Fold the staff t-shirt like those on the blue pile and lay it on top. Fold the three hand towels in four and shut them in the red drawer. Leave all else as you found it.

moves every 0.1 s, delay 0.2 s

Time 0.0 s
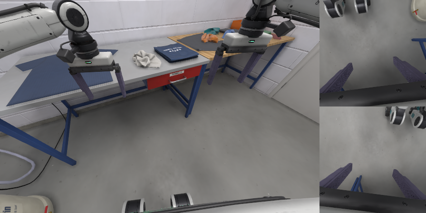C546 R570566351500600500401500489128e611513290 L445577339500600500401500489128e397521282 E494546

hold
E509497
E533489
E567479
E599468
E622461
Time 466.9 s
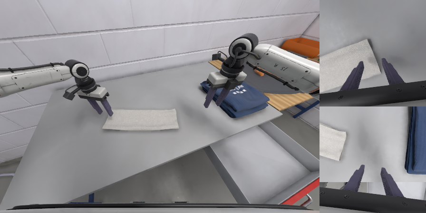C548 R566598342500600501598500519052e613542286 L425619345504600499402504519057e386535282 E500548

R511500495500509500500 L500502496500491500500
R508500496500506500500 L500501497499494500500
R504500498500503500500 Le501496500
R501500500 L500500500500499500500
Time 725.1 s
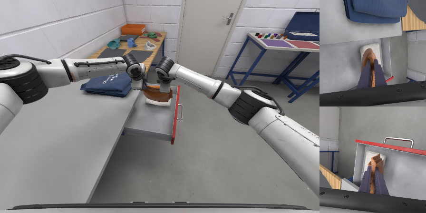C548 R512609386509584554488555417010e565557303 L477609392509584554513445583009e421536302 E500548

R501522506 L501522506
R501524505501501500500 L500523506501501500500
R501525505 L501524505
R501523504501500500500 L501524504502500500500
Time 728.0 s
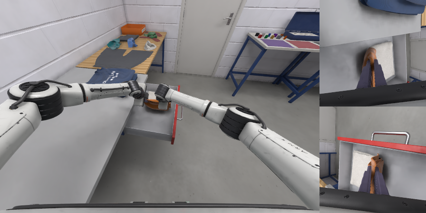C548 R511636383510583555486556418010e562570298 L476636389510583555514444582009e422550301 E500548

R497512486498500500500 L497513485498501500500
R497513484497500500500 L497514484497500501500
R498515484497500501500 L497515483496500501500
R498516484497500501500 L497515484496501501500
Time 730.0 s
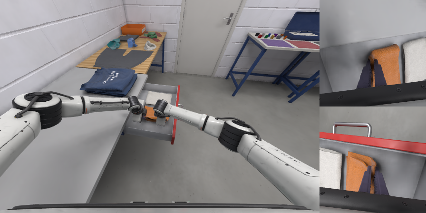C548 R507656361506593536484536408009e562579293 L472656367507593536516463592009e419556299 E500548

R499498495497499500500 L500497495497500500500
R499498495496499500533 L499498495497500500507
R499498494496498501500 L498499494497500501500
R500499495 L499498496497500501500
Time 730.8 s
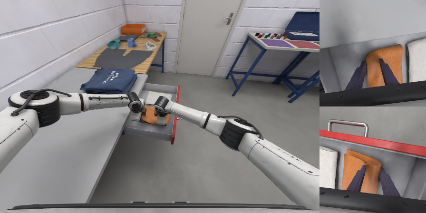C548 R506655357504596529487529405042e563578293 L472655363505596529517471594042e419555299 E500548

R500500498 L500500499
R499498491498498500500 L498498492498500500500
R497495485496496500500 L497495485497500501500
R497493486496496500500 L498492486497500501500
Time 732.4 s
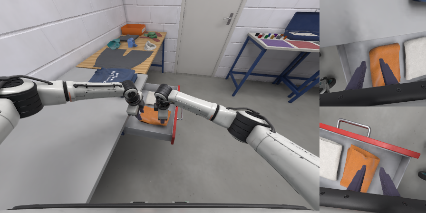C548 R505636351500598522498522402042e569571297 L470636357504598522517478596042e413544299 E500548

R500491500 L500492500
L500495500
hold
hold
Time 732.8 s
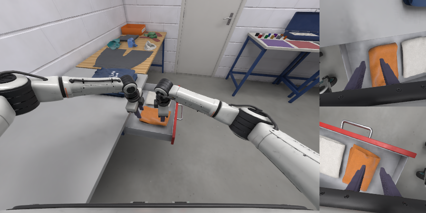C548 R505632351500598521500521402045e569570298 L470633357504598521517479596045e412542299 E500548

hold
R500500500
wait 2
R501493499499498500500 L501493499499499500500
R502484498498497500500 L502485498498498500500
R503476497498496500500 L503476497498497500500
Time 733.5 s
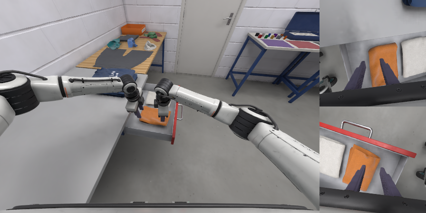C548 R505632351500598521500521402045e569570298 L470632357504598520517479596045e412542299 E500548

R505471495497495500500 L503471495498496501500e501483502
R507467494497494500500e504493503 L502467495497495501500e502480501
R509467493497492499500e508484505 L502467494496495500500e502482500
R510473492497490499500 L500471494497493499500
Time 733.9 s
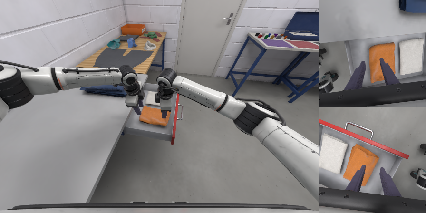C548 R507621349499598517507517402045e572566300 L472621355502598518512482598045e412537299 E500548

R511477493497488499500 L498477495498490499500
R513481492498486499500 L497481495498488498500
R514483492498485498500 L496481495499487497500
R515484491498484498500 L494482494500487497500
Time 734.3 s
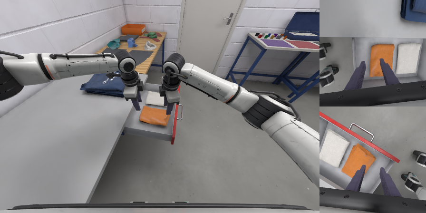C548 R511609346497599513523514404045e576560301 L472609353502599514499486599045e411530299 E500548

R516483491499484499500e518487499 L494483494500487497500
R518484491499484499500e521483498 L493484492499487497500
R519485490498484499500e520484497 L492483491499487498500
R519486489498484498500e519485496 L491484491500487497500
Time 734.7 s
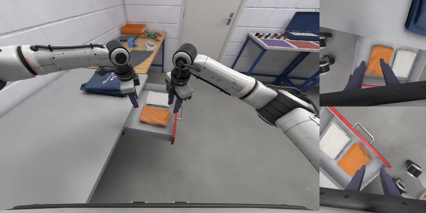C548 R518601342497599511546512412045e584555300 L469601350504599515478487597045e407527296 E500548

R521487489499484498500e520482495 L490486490500487497500
R522487489499485499500e523485492 L488486490499487497500
R524488488498485499500e522486491 L488486489499487497500
R525489488498484499500e522483490 L487487489499487497500
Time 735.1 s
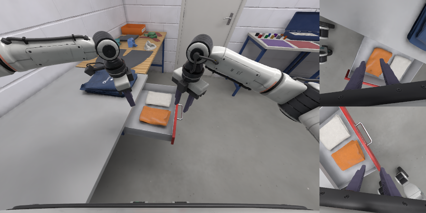C548 R527595337496600509567509426045e593548299 L465594346505599515459488590045e401524292 E500548

R525489488498484499500e523485488 L485489488499487497500
R527490487498484498500e521492487 L483490487499487498500
R529490486499484498500 L482490487499487498500
R530492486499485499500 L482491487500487497500
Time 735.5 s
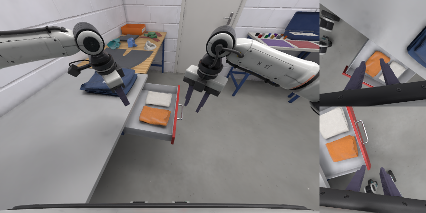C548 R540590331497600505584506447045e606541292 L458588340507598516439491579045e392521285 E500548

R531493486498485499500 L481492486500487497500
R532494485498484498500e523490479 L479493486499487497500e482497480
R533495485498484498500e524486477 L477494485499487497500
R535495485499484498500e523492475 L476495485499487497500
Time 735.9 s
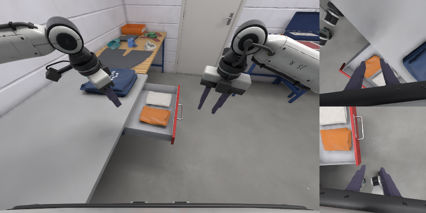C548 R552587326497600503594504465045e614540286 L450585335508598517426494567045e386521279 E500548

R535496485499485498500 L475496485499487498500
R532498486498487499500 L477497486499488498500
R528499488498488499500 L480499488500490498500
R521499491499491499500 L484500492500493499500
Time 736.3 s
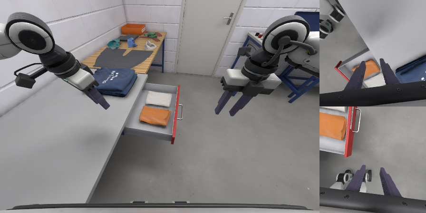C548 R567584319499600502599501488045e624536275 L440582328508598518414498550045e377521269 E500548

R515500493499494499500 L488500494499495499500
R509500497 L494500497
hold
R500500500500500500500
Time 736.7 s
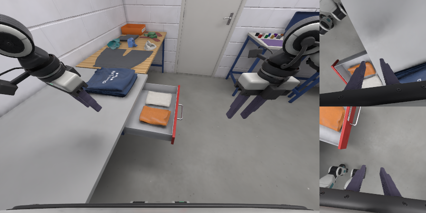C548 R576584316500600500600500501045e629536267 L433582324509598519409500541045e373524261 E500548

hold
hold
B501500497
B502500491
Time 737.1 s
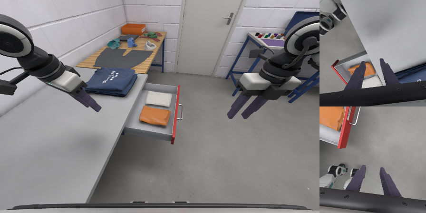C548 R576584316500600500600500501045e630536267 L433582324509598519409500541045e373524261 E500548

B502500483
L500500500 B503500476
B504500470
L501500501 B505500464
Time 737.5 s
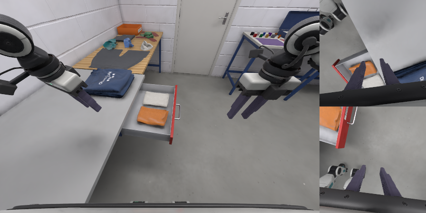C548 R576584316500600500600500501045e630536267 L433582324509598519409500541045e373524261 E500548

L501500501 B506500458
R501500500 B507500452
B508499447
B509499442
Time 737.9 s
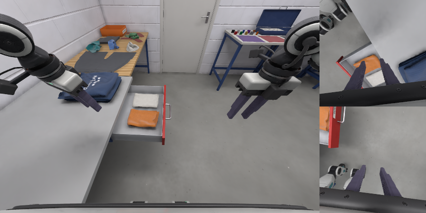C548 R576584316500600500600500501045e629536269 L434582324509598519409500541045e372524258 E500548

L501500500 B510499437
B510500432
R500500499 B510500429
R501500499 B510499426
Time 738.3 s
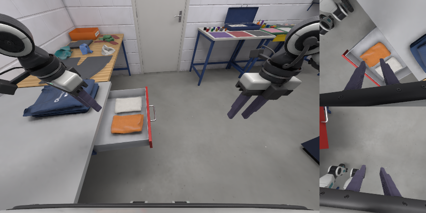C548 R576584316500600500600500501045e628536269 L434582324509598519409500541045e372524257 E500548

B511499423
B512499420
B512499419
B512499418
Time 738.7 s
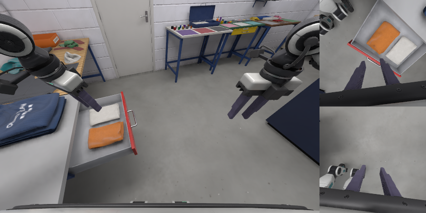C548 R576584316500600500600500501045e630536266 L434582324509598518409500541045e373524261 E500548

B512499417
B512499417
B512499418
B512499419
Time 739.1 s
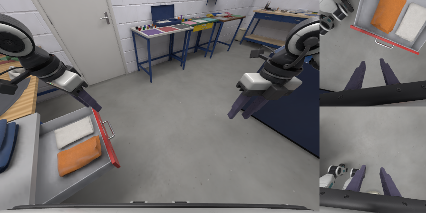C548 R576584316500600500600500501045e628536270 L434582324509598518409500541045e371524256 E500548

B511499420
B511499422
B511500425
B511500429
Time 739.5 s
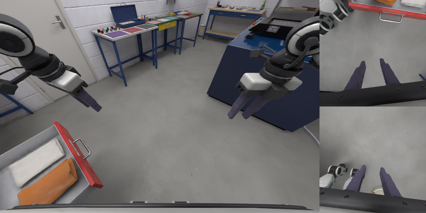C548 R576584316500600500600500501045e630536266 L434582324509598518409500541045e373524261 E500548

B510499433
B509499437
R500500500 B508500441
B508500446
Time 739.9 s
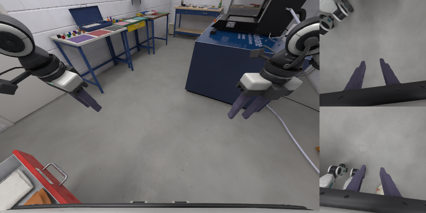C548 R576584315500600500600500501045e629536269 L434582324509598518409500541045e372523257 E500548

B507500452
B506499458
B505499463
B505500469
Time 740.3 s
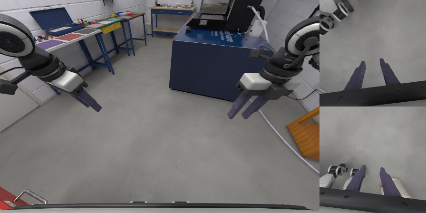C548 R576584316500600500600500501045e630536266 L434582324509598518409500541045e373523261 E500548

R499500500 L499500500 B504500476
B502500483
R499500500 L499500499 B501500490
hold
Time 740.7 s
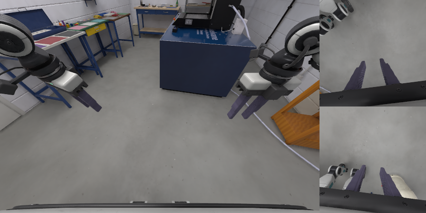C548 R576584316500600500600500501045e630536266 L434582324509598518409500541045e373524261 E500548

B503500504
B508500512
B513500520
B518501526
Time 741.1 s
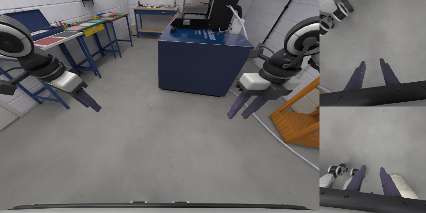C548 R576584316500600500600500501045e630536267 L433582324509598519409500541045e373524261 E500548

R499500501 L499500500 B523501533
B528501540
B532501547
B536502553
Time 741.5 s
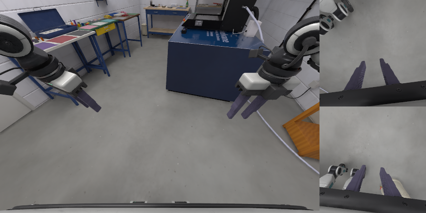C548 R576584316500600500600500501045e629536267 L433582324509598519409500541045e372524261 E500548

R500500501 L499501500 B540502559
R499500501 B543502563
B546503568
B549504572
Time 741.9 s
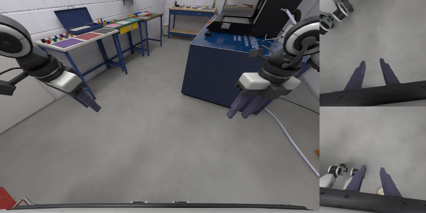C548 R576584316500600500600500501045e631536262 L433582324509598519409500541045e373524261 E500548

L499500500 B552504575
B553504578
B554504580
B555504582
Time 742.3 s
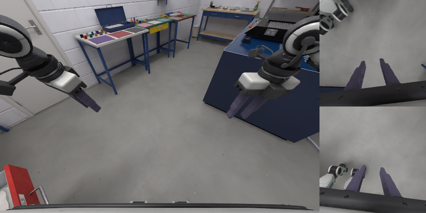C548 R576584316500600500600500501045e629536267 L433582324509598519409500541045e372524260 E500548

B556504582
B556504582
B555504581
B554504580
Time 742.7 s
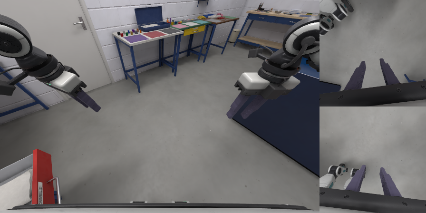C548 R576584316500600500600500501045e629536267 L433582324509598519409500541045e372524260 E500548

B553504578
B551504575
B548503572
B545503568
